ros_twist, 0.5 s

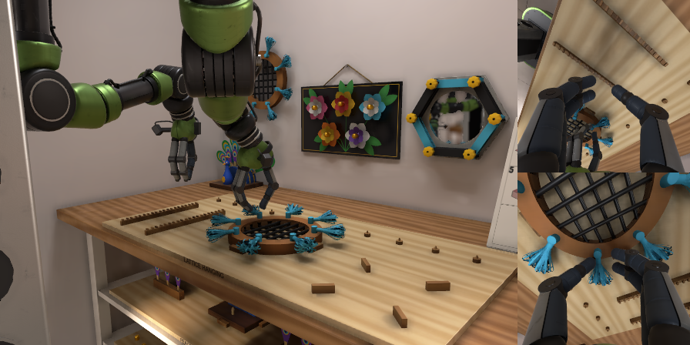R 493 144 811, -3 0 -100, -94 35 3, 22, tips 0 -20 145, 12 19 147, -12 19 147. L 420 324 874, -9 -5 -99, 85 51 -10, 22, tips 0 20 146, 12 -19 147, -12 -19 147. Base. Camera -181 -543 1048, 70 70 -17, 70 -71 -2

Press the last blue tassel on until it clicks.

right_twist: {linear: {x: -0.013, y: -0.003, z: -0.010}, angular: {x: 0.00, y: 0.00, z: 0.00}}
right_gripper: {position: 0.022}
right_thumb: {thumb_x: 0.000, thumb_y: 0.000, thumb_z: 0.000}
right_index: {index_x: 0.000, index_y: 0.000, index_z: 0.000}
right_middle: {middle_x: 0.000, middle_y: 0.000, middle_z: 0.000}
left_twist: {linear: {x: 0.000, y: 0.000, z: 0.000}, angular: {x: 0.00, y: 0.00, z: 0.00}}
left_gripper: {position: 0.023}
left_thumb: {thumb_x: 0.000, thumb_y: 0.000, thumb_z: 0.000}
left_index: {index_x: 0.000, index_y: 0.000, index_z: 0.000}
left_middle: {middle_x: 0.000, middle_y: 0.000, middle_z: 0.000}
cmd_vel: {linear: {x: 0.000, y: 0.000}, angular: {z: 0.000}}
